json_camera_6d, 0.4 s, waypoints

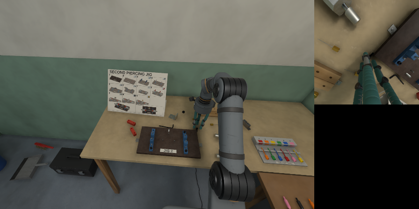R 261 136 886, -1 79 62, -20 60 -77, 32. Base. Camera 710, 0 -75 -66
{"arm": {"position": [0.261, 0.136, 0.886], "rotation": [0.980, 0.134, -0.148, -0.199, 0.603, -0.773], "gripper": 0.032}, "base": [0.000, 0.000, 0.000]}

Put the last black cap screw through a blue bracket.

{"arm": {"position": [0.261, 0.142, 0.891], "rotation": [0.980, 0.134, -0.148, -0.199, 0.604, -0.772], "gripper": 0.001}, "base": [0.000, 0.000, 0.000]}
